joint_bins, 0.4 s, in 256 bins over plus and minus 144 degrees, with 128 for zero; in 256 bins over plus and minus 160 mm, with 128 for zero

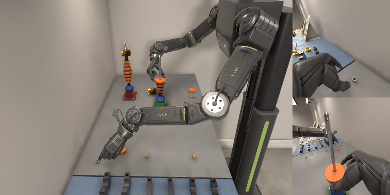R joints 28 46 -44 106 92 -54 4, 423 -83 183, -43 51 -74, 77 64 0, 40, tips 13 3 104, 12 73 106, 6 38 53, -8 36 47, -18 35 43. L joints 29 31 -33 65 -4 -52 117, 641 371 65, 55 -18 -82, -30 -95 0, 26, tips 13 -13 105, 13 -66 105, 6 -37 62, -8 -34 56, -18 -33 50. Torso joints 840. Base. Camera 412 975 663, 7 -87 -49, -100 -5 -4

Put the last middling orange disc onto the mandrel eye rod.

121 136 133 128 136 128 116 161 128 124 128 128 133 128 128 127 134 128 126 134 128 127 132 128 127 128 127 127 128 129 83 128 128 128 128 128 128 128 128 128 128 128 128 128 128 128 128 128 128 128
